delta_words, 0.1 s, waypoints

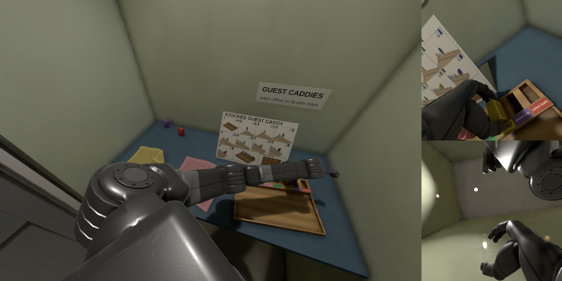R 363 246 -108, 68 -55 48, -54 -82 -17, 50, tips 15 14 124, 24 79 125, 6 80 125, -10 40 66, -22 39 59. L 395 625 397, -2 100 -5, -19 -6 -98, 44, tips 15 -13 125, 24 -71 126, 6 -71 126, -10 -43 56, -22 -42 51. Base. Head 48 43. Camera 688, 0 68 74, 100 0 0

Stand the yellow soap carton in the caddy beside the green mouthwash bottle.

R right 0 tipright 1t500500500i500500499m500500501r500500500l500500500 L up 1 tipaway 1 open 12t500506500i500491500m500490500r500501502l500501501 B500500500 E496500
